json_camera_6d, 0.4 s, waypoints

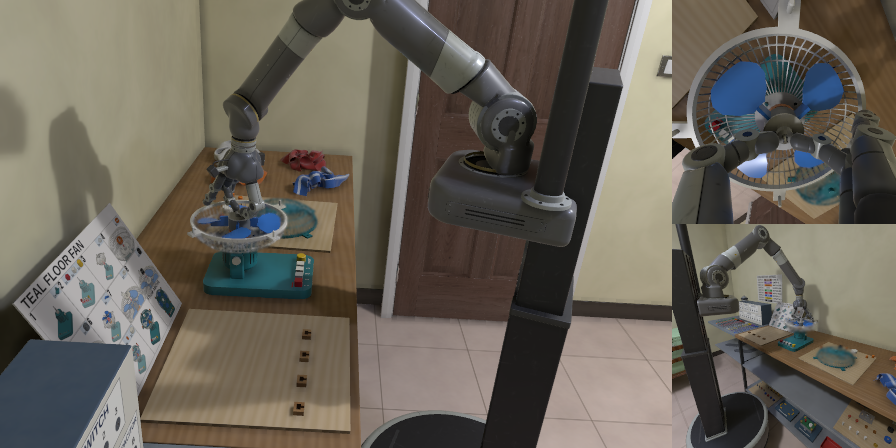R -247 -30 1485, -13 87 48, -70 -42 58, 13, tips 0 -18 158, 30 101 174, 0 18 160, -30 95 176. Base. Camera 805, 6 -91 -42
{"arm": {"position": [-0.247, -0.030, 1.485], "rotation": [-0.700, 0.261, -0.665, -0.703, -0.418, 0.576], "gripper": 0.013, "thumb": [0.000, -0.018, 0.158], "index": [0.030, 0.101, 0.174], "middle": [0.000, 0.018, 0.160], "ring": [-0.030, 0.095, 0.176]}, "base": [0.000, 0.000, 0.000]}

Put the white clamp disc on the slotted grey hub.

{"arm": {"position": [-0.245, -0.039, 1.480], "rotation": [-0.700, 0.261, -0.665, -0.703, -0.418, 0.576], "gripper": 0.023, "thumb": [0.000, -0.025, 0.158], "index": [0.030, 0.104, 0.173], "middle": [0.000, 0.024, 0.160], "ring": [-0.030, 0.099, 0.174]}, "base": [0.000, 0.000, 0.000]}
